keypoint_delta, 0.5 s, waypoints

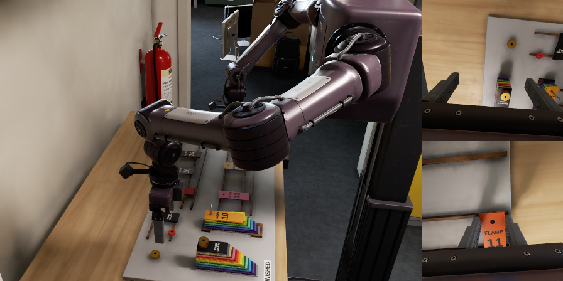R 110 860 1484, 0 100 0, 12 0 99, 39. L -92 698 802, 0 100 0, 12 0 99, 110. Base. Camera 1632, 1 50 86, 100 -3 0

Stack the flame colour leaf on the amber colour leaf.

R490458450502501505501501495 L500500500501500500500500500 B500499500
